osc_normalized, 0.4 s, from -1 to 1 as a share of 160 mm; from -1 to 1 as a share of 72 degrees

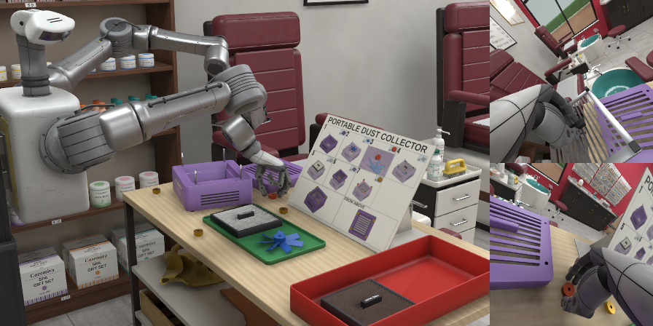R 723 -43 22, 1 0 -100, 85 -53 0, 32, tips 15 27 134, 26 75 135, 7 75 135, -11 44 67. L 780 219 204, 0 0 -100, -94 -34 0, 7, tips 16 -37 134, 25 -60 135, 7 -60 134, -11 -47 60. Base. Camera -277 -1427 669, 52 80 -31, 84 -55 -1

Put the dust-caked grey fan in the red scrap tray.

[-0.058, 0.039, 0.345, -0.001, 0.000, 0.046, 0.27, -0.007, -0.018, 0.000, 0.000, 0.014, 0.000, 0.000, 0.018, 0.000, 0.000, 0.000, 0.006, 0.000, 0.000, 0.000, 0.000, 0.000, 0.000, 1.00, 0.000, 0.000, 0.000, 0.004, -0.006, 0.000, 0.000, 0.000, 0.000, 0.000, 0.000, 0.000, 0.000, 0.000, 0.000]
